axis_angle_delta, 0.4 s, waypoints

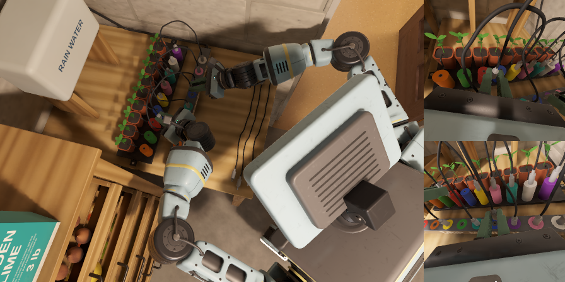R 721 -59 85, 68 54 -49, 62 -78 -1, 12. L 713 105 111, 86 12 -49, 14 -99 0, 12. Base. Camera 320 202 1030, 22 -16 -96, -73 -68 -5

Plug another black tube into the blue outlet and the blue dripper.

right position: -0.5 0.5 -0.8; gripper: 0.0
left position: 1.0 -0.4 0.1; gripper: 0.0
base: 0.0 0.0 0.0
